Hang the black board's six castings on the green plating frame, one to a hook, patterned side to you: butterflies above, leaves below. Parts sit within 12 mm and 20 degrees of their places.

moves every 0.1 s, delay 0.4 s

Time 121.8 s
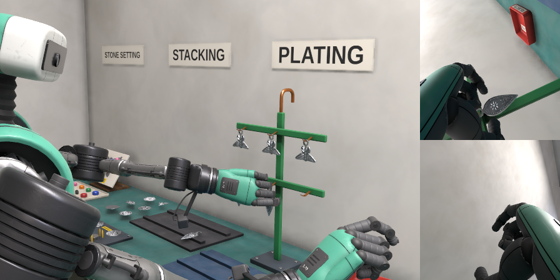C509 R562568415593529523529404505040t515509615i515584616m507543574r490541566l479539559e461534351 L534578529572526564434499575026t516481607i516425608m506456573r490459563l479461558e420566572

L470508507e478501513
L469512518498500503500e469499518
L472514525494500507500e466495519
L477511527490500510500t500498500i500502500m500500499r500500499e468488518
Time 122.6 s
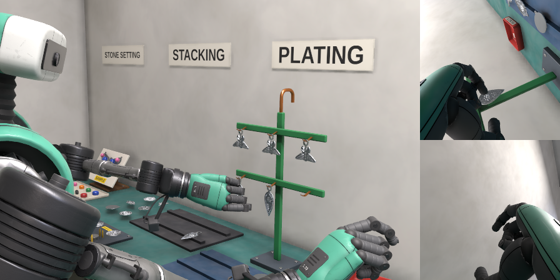C509 R562567415593529523529404505040t515509615i515584616m507543574r490541566l479539559e461534351 L516583531571532562434500576024t516480607i516426607m506456574r490459566l479461559e407566579

L487508523487499514500i500499500
L487508522487499514500
L488509522487499514500
L488510522487499514500
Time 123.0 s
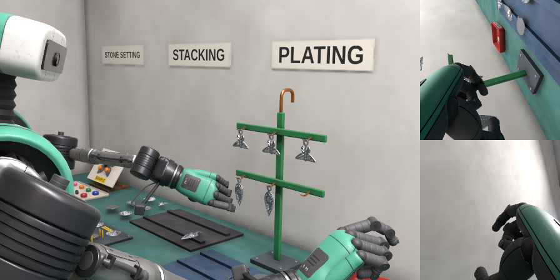C509 R562568415593529523529404505040t515509615i515584616m507543574r490541566l479539559e461534351 L507589543561559553434501575023t516480607i517427608m506457574r490460566l479461559e394559586

L488510522487499515500
L489510522487500515500
L489511522487500514500
L489513523487499514500
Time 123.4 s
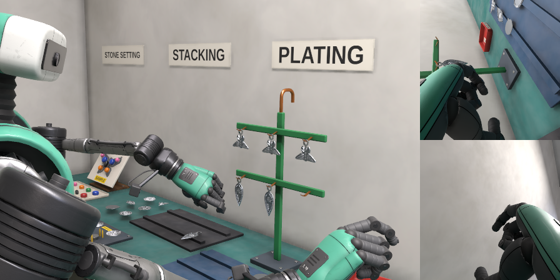C509 R562568415593529523529404505040t515509615i515584616m507543574r490541566l479539559e461534351 L502593551548577542432502574024t516480607i517427608m506456575r490460566l479461559e389555587

L488514523487499514500
L488515523487499514500
L489517522488499514500e507502499
L492518518491499511500t500499500e508502499
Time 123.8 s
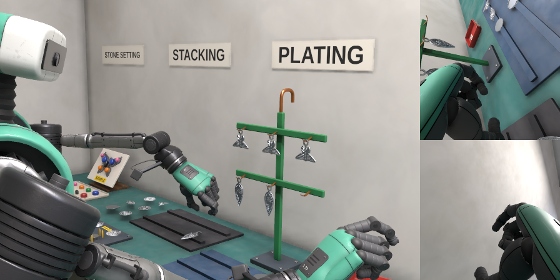C509 R562568415593529523529404505040t515509615i515584616m507543574r490541566l479539559e461534351 L496599561528593524431502573024t516480607i517427608m506456575r490460566l479461559e386554588

L495517512495500507500
L497511506498500504500
hold
L499500500
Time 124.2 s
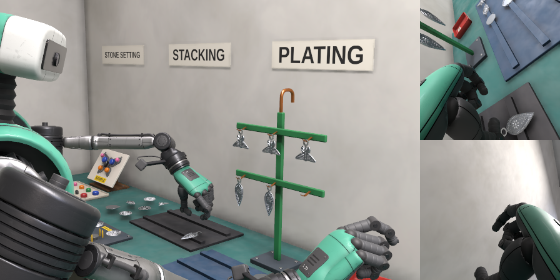C509 R562568415593529523529404505040t515509615i515584616m507543574r490541566l479539559e461534351 L490606571508599507430501571024t516480607i517427608m506456575r490460566l479461559e389555587

hold
L499501500
L498506501500499500500
L496511502500498500500
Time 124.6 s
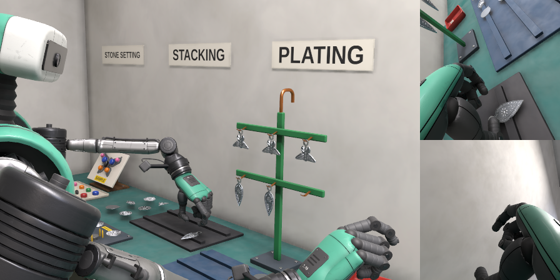C509 R562567415593529523529404505040t515509615i515584616m507543574r490541566l479539559e461534351 L489609573504600504430500571023t516479607i517427608m506456575r490460566l479461559e390556587

L497515502
L499517502500499499500
L500514501
L500510500
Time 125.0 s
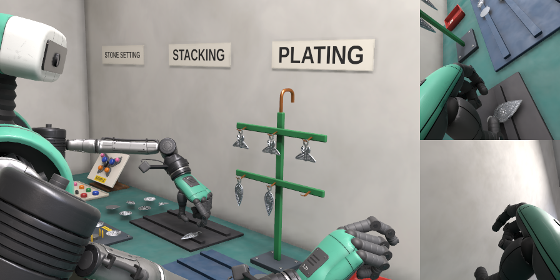C509 R562568415593529523529404505040t515509615i515584616m507543574r490541566l479539559e461534351 L488611573503600504429500570023t516479607i517427608m506456575r490460566l479461559e389557587

L500504500500500500500
hold
hold
hold
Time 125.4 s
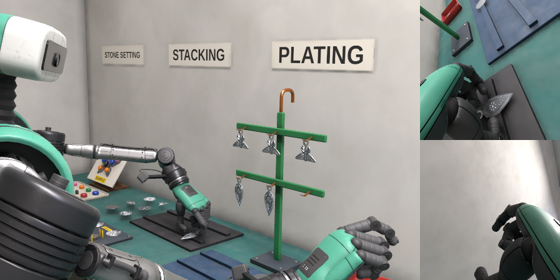C509 R562568415593529523529404505040t515509615i515584616m507543574r490541566l479539559e461534351 L488618574504600504428500569023t516479607i517427608m506456575r490460566l479461559e388559587

L500502500
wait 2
Li500500501
hold
Lt500501500
Lt501497500i500502501
L499502500t501495500i501505501
hold
Li500505500
Lt500498500i500505500
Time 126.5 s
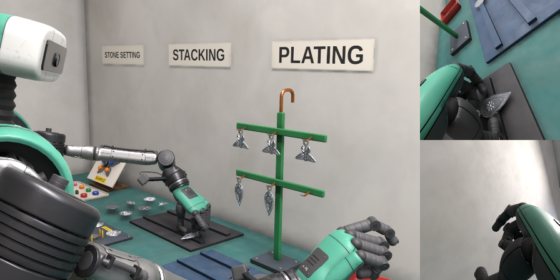C509 R562568415593529523529404505040t515509615i515584616m507543574r490541566l479539559e461534351 L488618573504600504428501569023t516479606i517427607m506456575r490460566l479461559e388559587

Li500505500
L500502500t500501500i500500501
Lt500499499i500501499m500500499r500499499
Lt500497499i500502499m500500497r500500497l500500497
